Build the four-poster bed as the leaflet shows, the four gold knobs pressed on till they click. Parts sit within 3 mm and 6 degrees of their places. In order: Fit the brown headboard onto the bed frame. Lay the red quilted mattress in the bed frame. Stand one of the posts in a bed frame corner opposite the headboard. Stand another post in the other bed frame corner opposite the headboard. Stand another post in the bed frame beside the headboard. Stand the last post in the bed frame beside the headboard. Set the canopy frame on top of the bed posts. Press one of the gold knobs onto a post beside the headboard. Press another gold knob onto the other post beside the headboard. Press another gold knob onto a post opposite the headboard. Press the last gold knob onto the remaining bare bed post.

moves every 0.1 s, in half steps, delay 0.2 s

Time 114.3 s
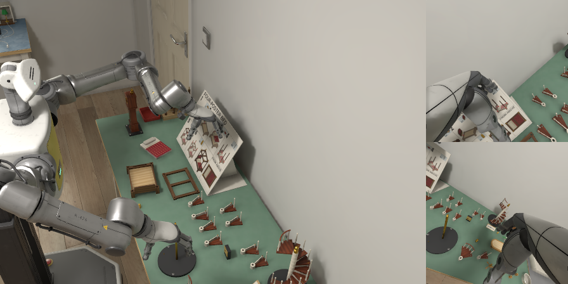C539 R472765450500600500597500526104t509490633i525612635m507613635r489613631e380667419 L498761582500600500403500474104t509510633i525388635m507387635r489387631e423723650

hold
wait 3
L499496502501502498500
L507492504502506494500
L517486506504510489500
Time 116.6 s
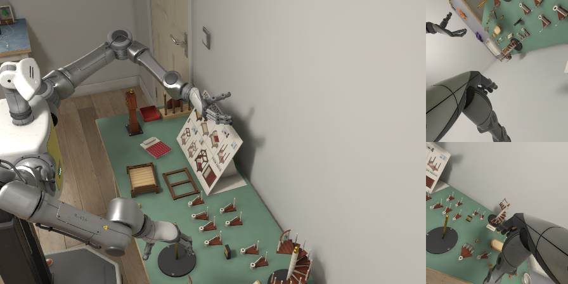C539 R472765450500600500597500526104t509490633i525612635m507613635r489613631e380667419 L516732584599494492504450586104t509510633i525388635m506387635r489387631e405706667

L421648602635576489500e463482523
L416656641631572500500e463482521
L409648670625568513500e464482518
L405628692616562525500e468482514
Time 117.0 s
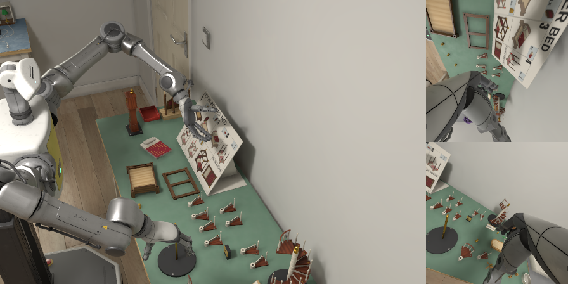C539 R472765450500600500597500526104t509490633i525612635m507613635r489613631e380667419 L499763601580517442520402499104t509510633i525388635m506387635r489387631e396701673

L400606707607556534500e470486513
L399578711596548541500e473486512
L397556704586538544500e476488509
L402532689576530545500e481490506
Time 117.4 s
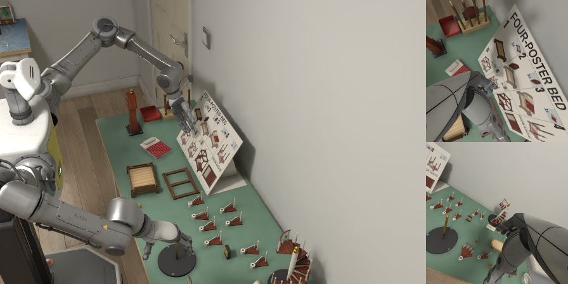C539 R472765451500600500597500526104t509490633i525612635m507613635r489613631e380667419 L478788642546573450520437425104t509510633i525388635m506387635r489387631e387698677

L409512663563522545500e484492505
L420498637552516541500e488494504
L433490610542510533500e493498502
L449488582531506525500e496498501
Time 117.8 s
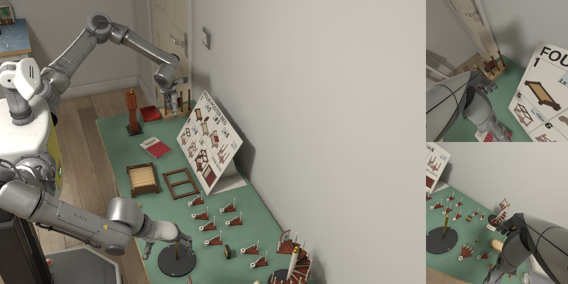C539 R472765451500600500597500526104t509490633i525612635m507613635r489613631e380667419 L458793678513598484516482403104t509510633i525388635m506387635r489387631e382696679

L466492552521504518500
L481494525511502510500
hold
hold
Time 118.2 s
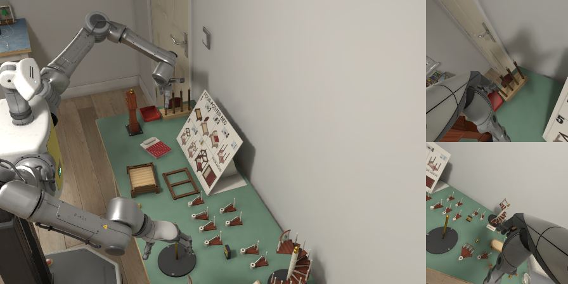C539 R472765451500600500597500526104t509490633i525612635m507613635r489613631e380667419 L450791692500600500514500401104t509510633i525388635m506387635r489387631e380696679

hold
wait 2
L496496499
hold
hold
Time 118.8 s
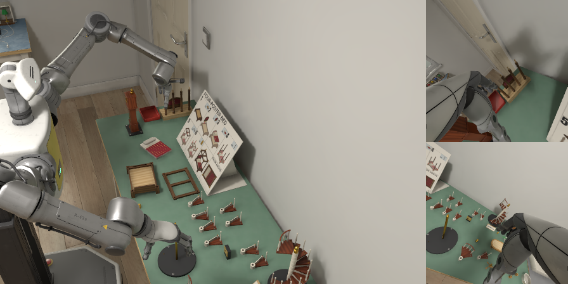C539 R472765451500600500597500526104t509490633i525612635m507613635r489613631e380667419 L450791691499600500514500401104t509510633i525388635m506387635r489387631e380696679

hold
L501498517500498500500t500497501i500503501m500504500r500504500
L504498539500494500500t501493501i500507501m500507500r500507500
L508498564500490500500t502490500i500510500m500510500r500510500
L509498579501486498500t502489500i500510500m500510500r500510500
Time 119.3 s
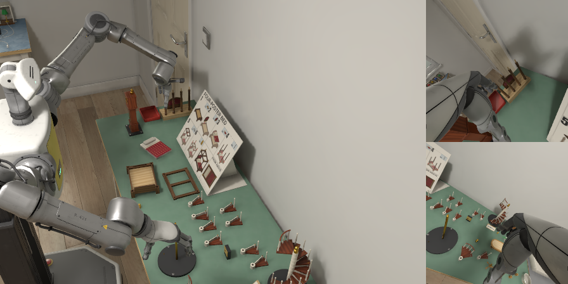C539 R472765451500600500597500526104t509490633i525612635m507613635r489613631e380667419 L450791694499600500515500401103t509509633i525389635m506389635r489389631e380696680

L512496591501484498500t502491499i500509499m500511500r500511500
L511496597503484499500t501491500i500509500m500511500r500511500
L513496597503484499500t502491500i500510500m500511500r500511500
L514496596503484499500t502490500i500511500m500511500r500511500
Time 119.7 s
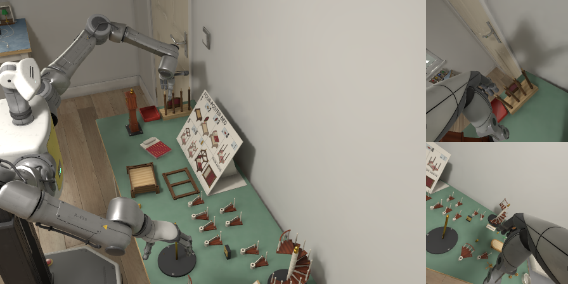C539 R472765451500600500597500526104t509490633i525612635m507613635r489613631e380667419 L453791711499600500525500403076t511495634i525403635m506403635r489402631e382701681

L512496591503486499500t502489500i500511500m500511500r500511500
L509496579503488499500t502489500i500511500m500511500r500511500
L506496557503490499500t502490501i500511500m500511500r500511500
L504496537t501491501i500511500m500511500r500511500
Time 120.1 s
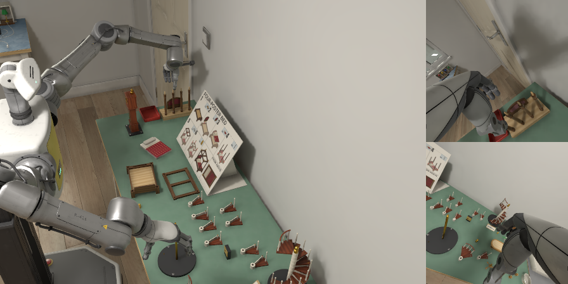C539 R472765451500600500597500526104t509490633i525612635m507613635r489613631e379667419 L456790731499600500535500406050t513483634i525416636m506417635r489416631e388709680

L502498518501498498500t501491500i500511500m500511500r500510500
L500498506t502491500i500506500m500505500r500505500
Lt501495500i500504500m500504500r500503500
Lt501496500
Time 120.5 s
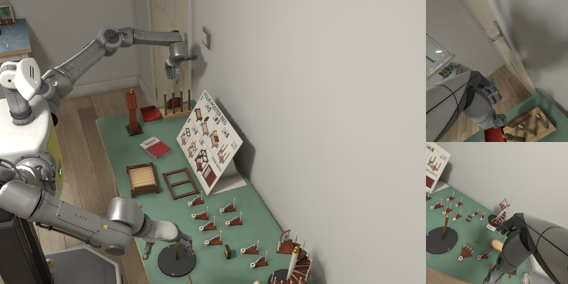C539 R472765451500600500597500526104t509490633i525612635m507613635r489613631e379667419 L457790738500600500539500408023t515470634i525431636m506431635r489430631e390712680

Lt500495498i500505499m500503499
Lt500499500i500501500m500501500r500501500
L499500497m500499500
L496518499502500501500m500499500
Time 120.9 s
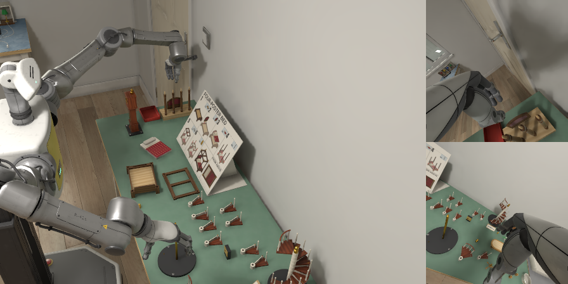C539 R472765451500600500597500526104t509490633i525612635m507613635r489613631e379667419 L457790738500600500539500408015t516465634i525434635m506433635r489431631e390712680

L494540500
L494562500
L496576501
L498584499
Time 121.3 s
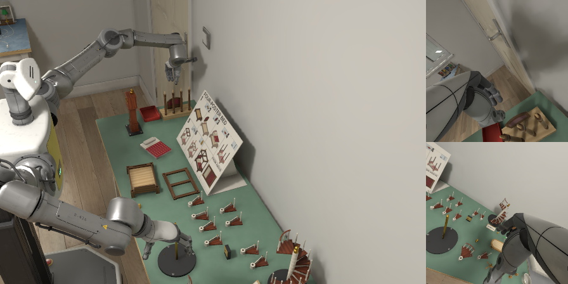C539 R472765451500600500597500526104t509490633i525612635m507613635r489613631e379667419 L456796738499600501539501408018t516467634i525433636m506432635r489432631e392716680

L498582499
L496570499
L496556499
L498540499
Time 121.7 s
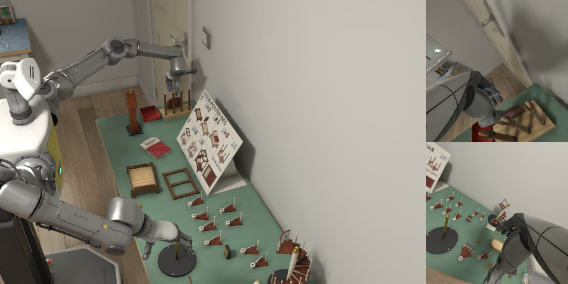C539 R472765451500600500597500526104t509490633i525612635m507613635r489613631e379667419 L456813738499600501539501408018t516467634i525433636m506432635r489432631e395727679

L498528499
L498512499
hold
hold
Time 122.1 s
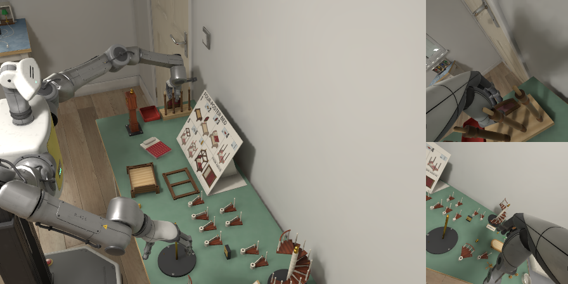C539 R472765451500600500597500526104t509490633i525612635m507613635r489613631e379667419 L456822738499600501539501408018t516467634i525433636m506432635r489432631e396732678

hold
hold
Lt500497500i500503500m500501500r500502500
Lt501494500i500506500m500504500r500505500
Lr500505500
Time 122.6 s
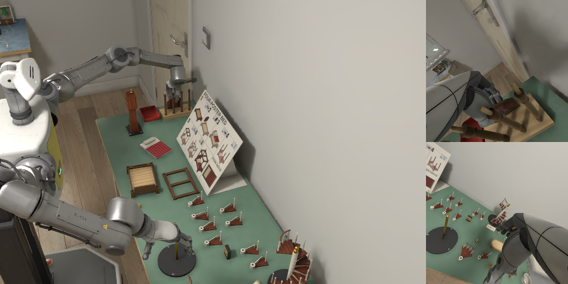C539 R472765451500600500597500526104t509490633i525612635m507613635r489613631e379667419 L456822738500600501539501408017t516466635i525433636m506433635r489432631e396732678

Lt501495500i500506500m500504501r500505500
Lt501495500i500506500m500504500r500505500
Lt501495500i500506500m500505500r500505500
Lt500499500i500502500m500506500r500505500
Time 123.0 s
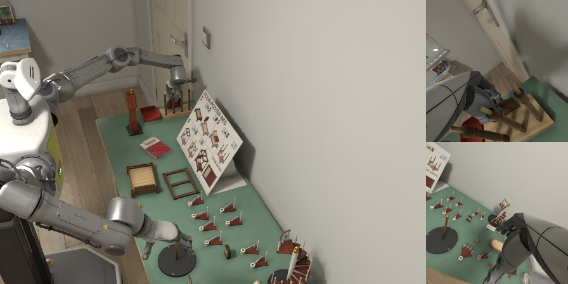C539 R472765451500600500597500526104t509490633i525612635m507613635r489613631e379667419 L456822738500600501539501408005t517460635i525440636m506437636r489439631e396732678

Lt500500499i500501499m500505500r500505500
Lt501496499i499505499m500500499r500501500
Lt501490497i499506498m500499499r500502499
L498496499t502488497i499507498m500499499
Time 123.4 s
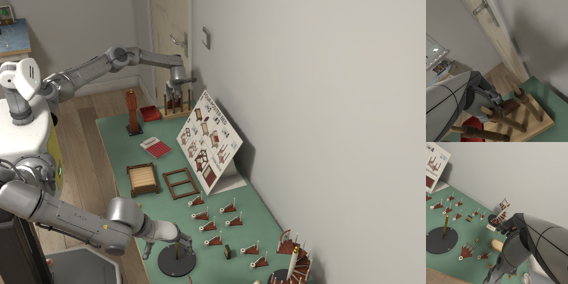C539 R472765451500600500597500526104t509490633i525612635m507613635r489613631e379667419 L456822738500600501539501408003t517461635i525442636m506442636r489443632e396732678

L498476499t501489497m500501500
L498452499e496466499
L497426497t501490497
L497410497t501490497m500501499
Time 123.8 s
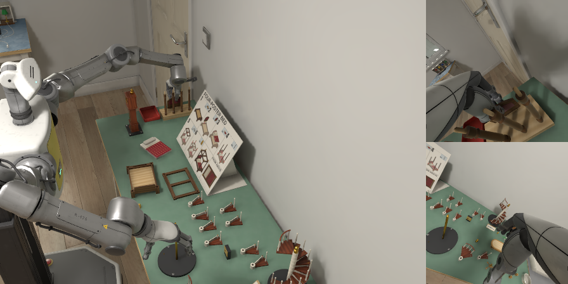C539 R472765451500600500597500526104t509490633i525612635m507613635r489613631e379667419 L456817738500600501539501408001t517459635i526442636m506441635r489443632e396728679

L497402497
L497402497
L496400492
L494396481500502500500
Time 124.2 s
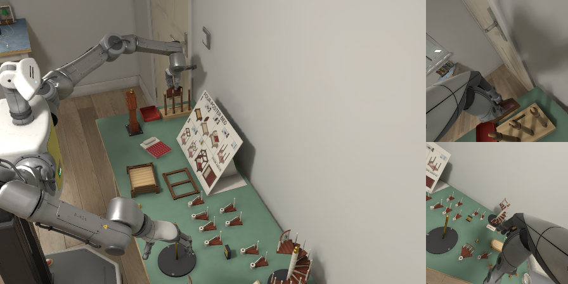C539 R472765451500600500597500526104t509490633i525612635m507613635r489613631e379667419 L456796738500600501539501408001t517459635i526442636m506441635r489443632e392716680

L488406456500504500500
L479422432500504500500
L474446409500504500500
L470470395499504502500e465450497
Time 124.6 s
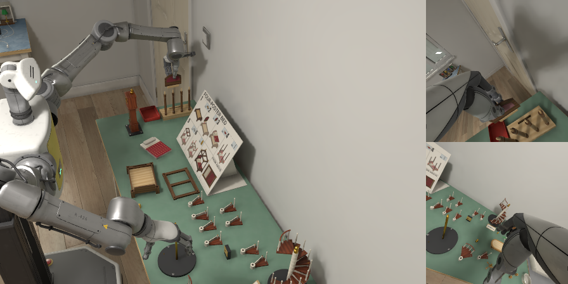C539 R472765451500600500597500526104t509490633i525612635m507613635r489613631e379667419 L454779730500600502537501407001t517459635i526442636m506441635r489443632e383702680

L468492390497504501500e473462497
L468506388497504501500
L466516387
L466522387497504501500
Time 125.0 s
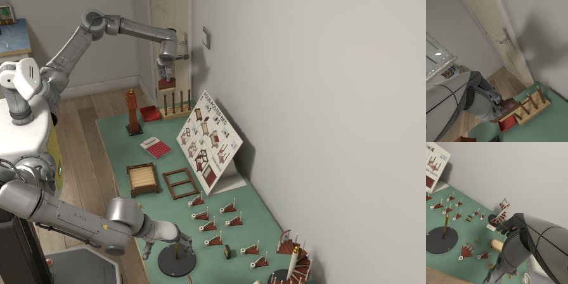C539 R472765451500600500597500526104t509490633i525612635m507613635r489613631e380667419 L448776708501600502534502406001t517459635i526442636m506441635r489443632e375693680

L466526389497504503500
L468528390497504501500
L470530389497504501500e529492482
L470532389497504501500
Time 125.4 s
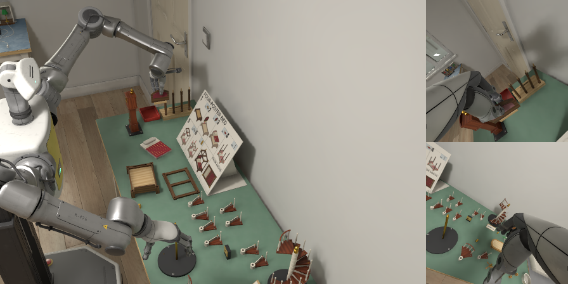C539 R472765451500600500597500526104t509490633i525612635m507613635r489613631e380667419 L441781685501600502531502405001t517459635i526442636m506441635r489443632e375691680

L470534389
L470536390497504501500
L471538391
L471542391497504501500
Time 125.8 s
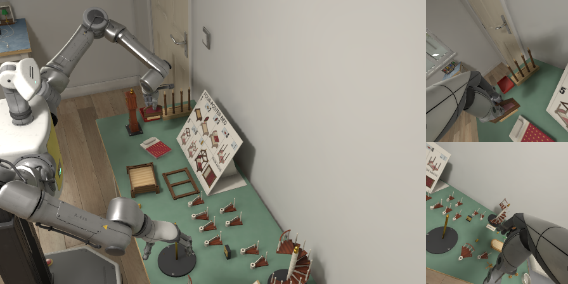C539 R472765451500600500597500526104t509490633i525612635m507613635r489613631e380667419 L436788662501600502528502404001t517459635i526442636m506441635r489443632e383690675

L473546394499504502500e581516456
L475550394499504502500e588522445
L478552397497504501500e587532443
L478556402497504501500e583542442
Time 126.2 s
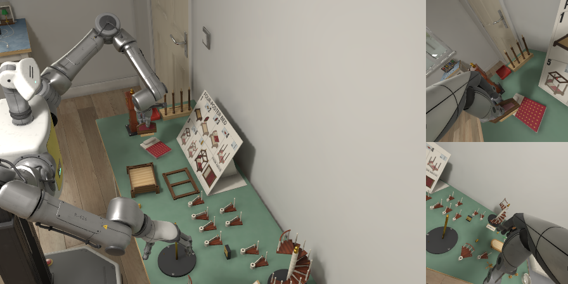C539 R472765451500600500597500526104t509490633i525612635m507613635r489613631e380667419 L431797640501600502525502403001t517459635i526442636m506441635r489443632e399693666

L480562411497504501500e579550440
L481564424497504501500
L486554449
L492540474498502499500
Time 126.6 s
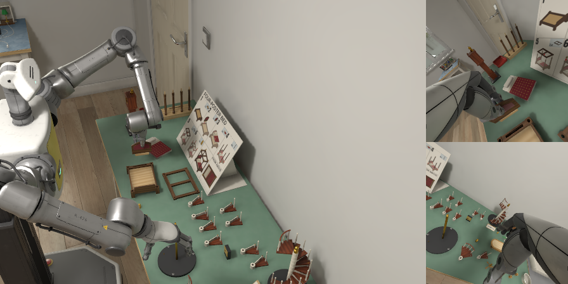C539 R472765450500600500597500526104t509490633i525612635m507613635r489613631e380667419 L427809621500600502523502403001t517459635i526442636m506441635r489443632e416703654

L494522492
L496508499
hold
hold
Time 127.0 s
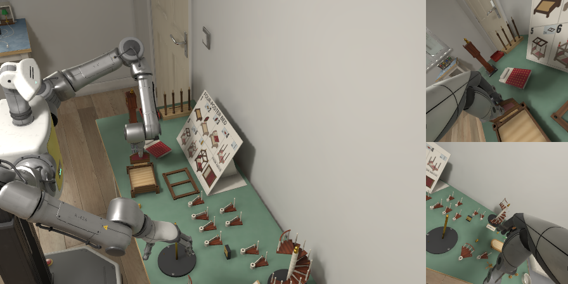C539 R472765451500600500597500526104t509490633i525612635m507613635r489613631e379667419 L426815618500600501522501402001t517459635i526442636m506441635r489443632e420708650

hold
L494498504496496499500
L491498508494492498500
hold
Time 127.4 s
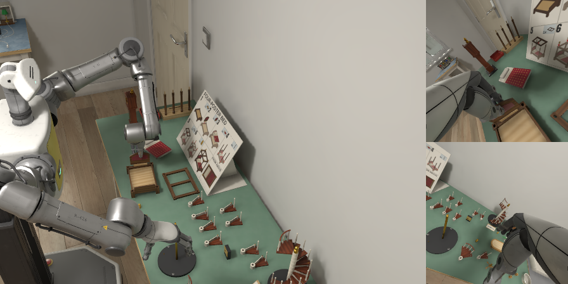C539 R472765450500600500597500526104t509490633i525612635m507613635r489613631e380667419 L426815618500600500523500403001t517459635i526442636m506441635r489443632e419708651

L495502503t501491497i498508497
L497504501499498502500
L497506501
L497508501500500500500
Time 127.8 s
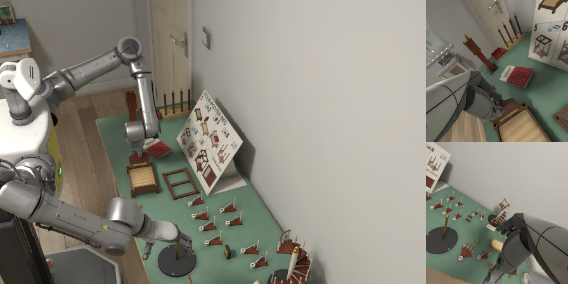C539 R472765450500600500597500526104t509490633i525612635m507613635r489613631e380667419 L425816618500600498526498403001t517460635i525443636m506441635r489443632e418709653

L497508501
L497504501
L497502501
hold
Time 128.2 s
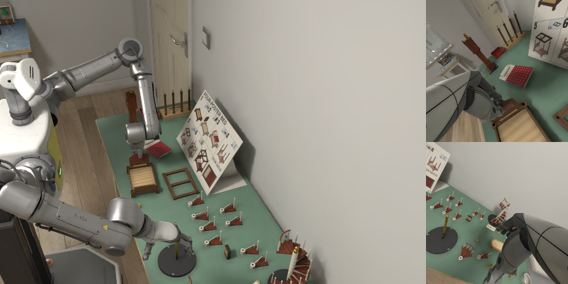C539 R472765450500600500597500526104t509490633i525612635m507613635r489613631e380667419 L425817618500600499526499403001t517460635i525443636m506442635r489443632e419710653

hold
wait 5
L497508503
L497514503t501493498i499505498
L497512501t500498499i500502499r500501500
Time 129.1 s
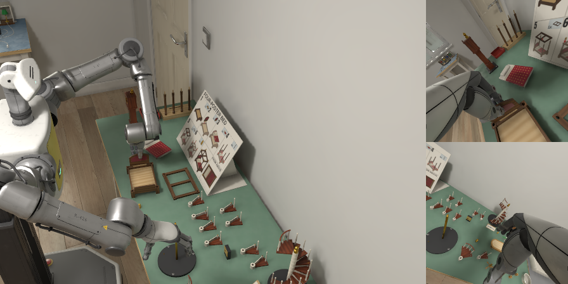C539 R472765450500600500597500526104t509490633i525612635m507613635r489613631e380667419 L425818618500600499526499403001t517460635i525443636m506442635r489443632e419711653

Lt500501500i500499500m500499500r500499500
hold
Li500499500m500498500r500498500
Lt500501500i500499500m500498500r500498500
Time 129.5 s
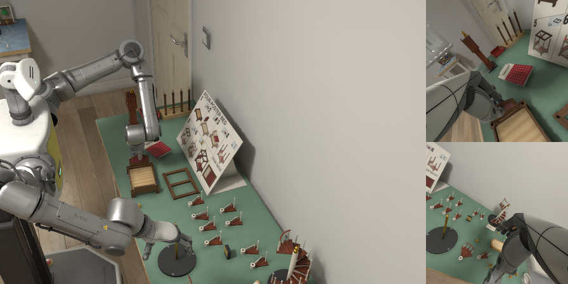C539 R472765450500600500597500526104t509490633i525612635m507613635r489613631e380667419 L425820618500600499526499403004t516461635i526442636m506441634r489442632e419712652

Lt500503500i500497500m500496500r500497500
Lt499506499i499491499m500493500r500492500
Li499491499m500493500r500491500
Lt500503500m500495501
Lm500498501r500497500
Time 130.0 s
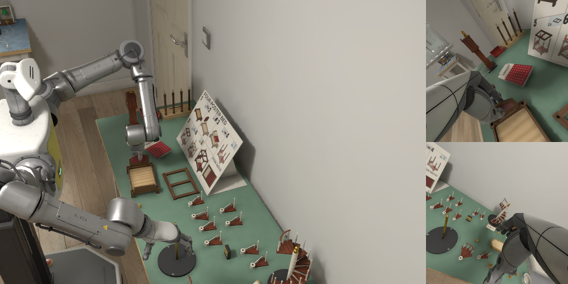C539 R472765450500600500597500526104t509490633i525612635m507613635r489613631e380667419 L425820618500600499526499403015t516466634i525435635m506434634r489434632e420712652

hold
hold
Li500501500
hold
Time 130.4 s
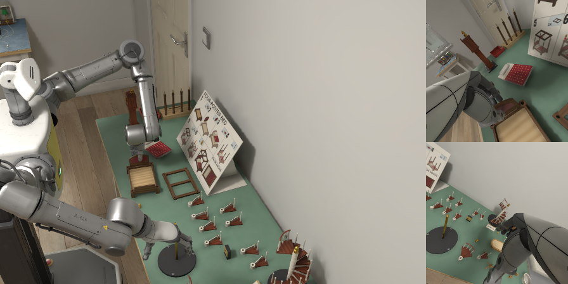C539 R472765450500600500597500526104t509490633i525612635m507613635r489613631e380667419 L425820618500600499526499403019t516467635i525432635m506432635r489431632e420712652

hold
L497478501
L497456501500498500500t500501500i500498500m500499500r500499500
L499448504500486500500t499504499i500495500m500495500r500495500
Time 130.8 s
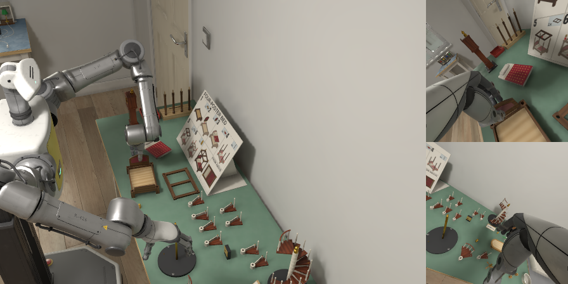C539 R472765450500600500597500526104t509490633i525612635m507613635r489613631e380667419 L425820618500600499526499403018t516467635i525433635m506432635r489431632e419711653

L497454509500474500500t499508499i500491500m500492500r500492500
L498462518500466500500t498510500i500490500m500490500r500490500
L498470525500464500500t498511500i500489500m500489500r500489500e475482523
L498476531500462500500t498511500i500489500m500489500r500489500
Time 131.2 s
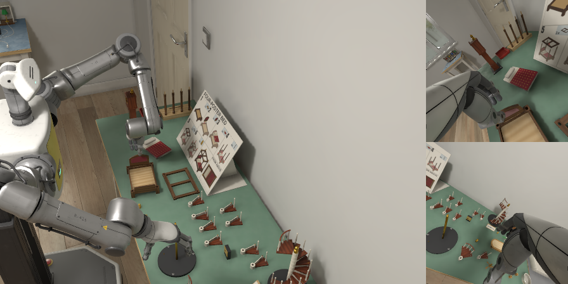C539 R472765450500600500597500526104t509490633i525612635m507613635r489613631e380667419 L425810619501600499537499407030t515472634i525426635m507426635r489425632e414705657

L499478534500462500500t498511500i500489500m500489500r500489500
L498482537500462500500t498511500i500489500m500489500r500489500
L497486539500462500500t498510500i500490500m500491500r500491500
L497490539500462500500i500494500m500494500
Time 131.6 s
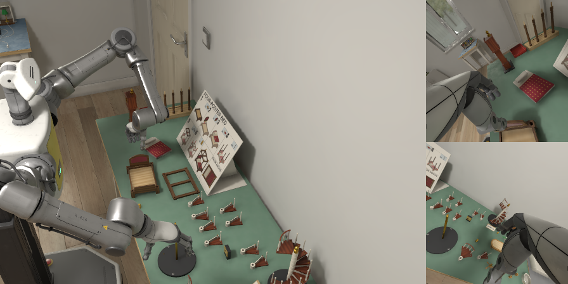C539 R472765450500600500597500526104t509490633i525612635m507613635r489613631e380667419 L425804626501600499561499421057t513486634i525412635m507412635r489411632e408703663

L497492539500464500500
L499494540502464501500
L499494542502462501500
L499496540500462500500
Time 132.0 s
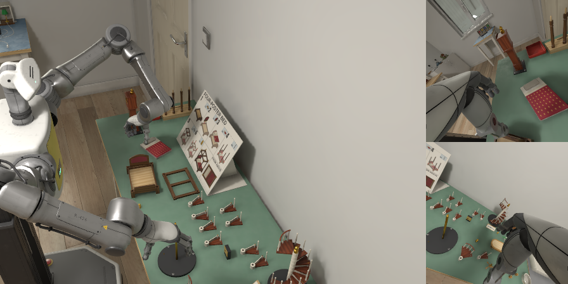C539 R472765450500600500597500526104t509490633i525612635m507613635r489613631e380667419 L425802634501600499580499440073t511494634i525405635m507405635r489404632e401703669

L499500540500462500500
L499504540500462500500e476508519
L499508540500462500500e479508518
L502510539500464500500
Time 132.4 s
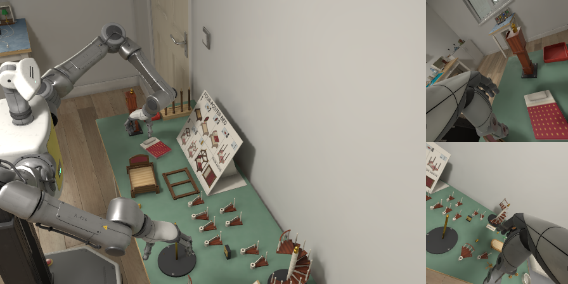C539 R472765451500600500597500526104t509490633i525612635m507613635r489613631e380667419 L426802642500600500594500465073t511494634i525405635m507405635r489404632e395705674

L502514537501464498500
L501518534501462498500
L502520532500462500500
L502524530500462500500
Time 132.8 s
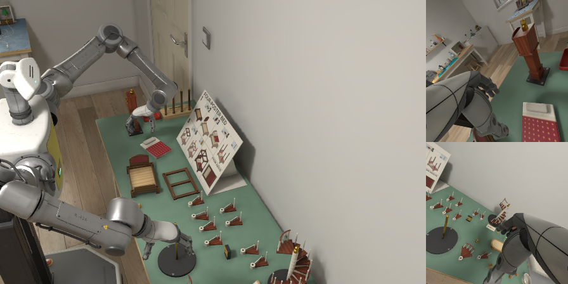C539 R472765451500600500597500526104t509490633i525612635m507613635r489613631e380667419 L426805650500600500600500492073t511494634i525405635m507405635r489404632e391708678

L503526528500462500500
L504528525500464500500
L505528523500464500500
L505530523501462498500
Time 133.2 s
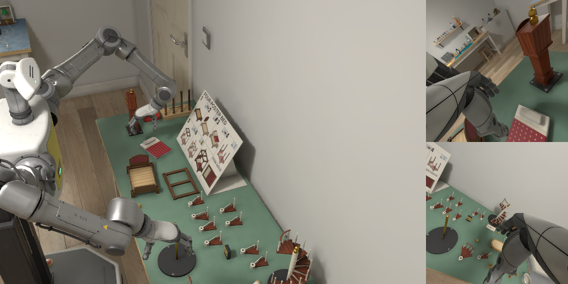C539 R472765451500600500597500526104t509490633i525612635m507613635r489613631e380667419 L427810656500600500598500520073t511494634i525405635m507405635r489404632e389713681

L502530524501462498500
L503530522501462498500
L505530523501464498500e494522506
L504530520498464499500e496522505
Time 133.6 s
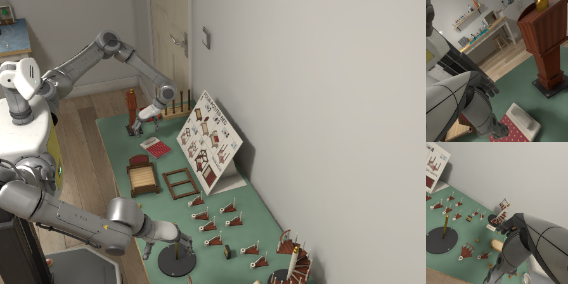C539 R472765451500600500597500526104t509490633i525612635m507613635r489613631e380667419 L428817661500600500589500546073t511494634i525405635m507405635r489404632e386719683

L504526518498468499500e494524506
L501518515501476498500
L501512511501484498500
hold
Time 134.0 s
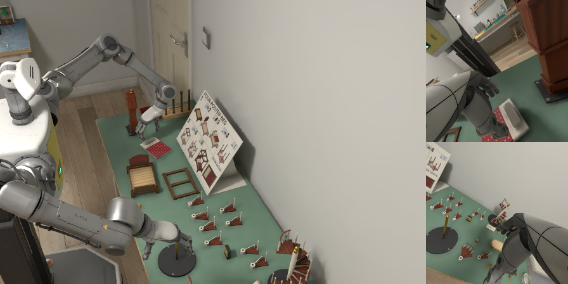C539 R472765451500600500597500526104t509490633i525612635m507613635r489613631e380667419 L430823665500600500575501566073t511494634i525405635m507405635r489404632e384723685

L497500501500498500500
L498498499
hold
hold
hold
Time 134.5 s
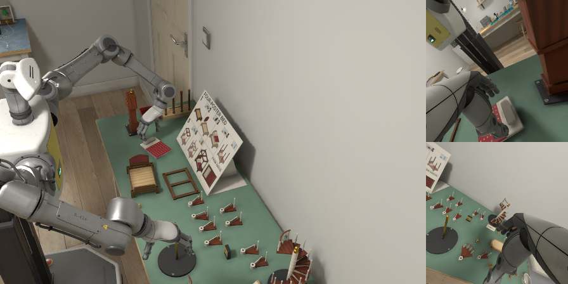C539 R472765451500600500597500526104t509490633i525612635m507613635r489613631e380667419 L430824666500600500572500570073t511494634i525405635m507405635r489404632e384724685

hold
hold
L499498497
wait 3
L496514501
L494530500
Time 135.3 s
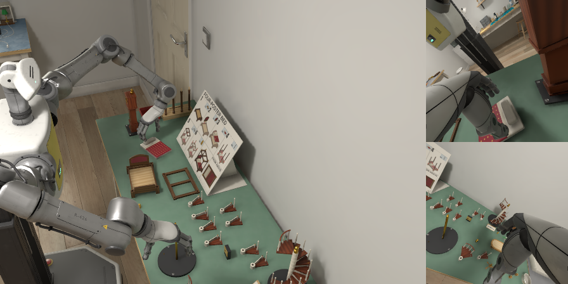C539 R472765451500600500597500526104t509490633i525612635m507613635r489613631e380667419 L430824666500600500572500570073t511494634i525405635m507405635r489404632e384724685

L494538500
L498534499501498498500
L498528499
L498522499
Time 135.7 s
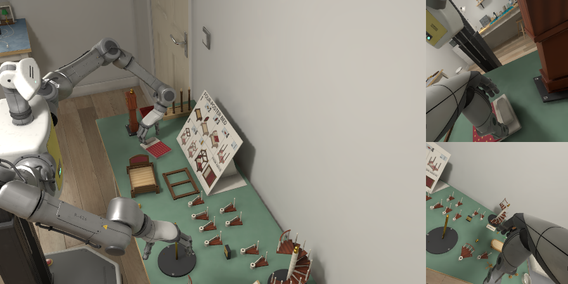C539 R472765451500600500597500526104t509490633i525612635m507613635r489613631e380667419 L429831666500600500571500570073t511494634i525405635m507405635r489404632e385728685

hold
L498502499
hold
hold
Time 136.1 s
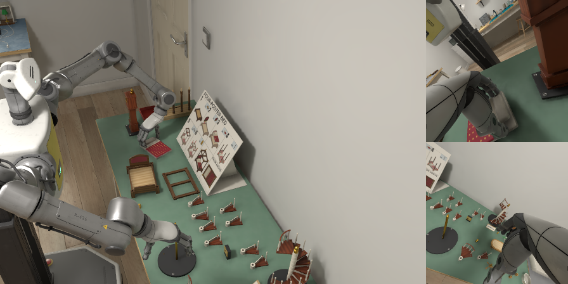C539 R472765451500600500597500526104t509490633i525612635m507613635r489613631e380667419 L429834666500600500571500570073t511494634i525405635m507405635r489404632e386730685

Lt500498500i500504500m500504500r500503500
Lt501496500i500505500m500505500r500504500
Li500505500m500505500
Lt501496500i500505500m500505500r500504500
Lt501496500i500505500m500505500r500505500
Li500505500m500505500
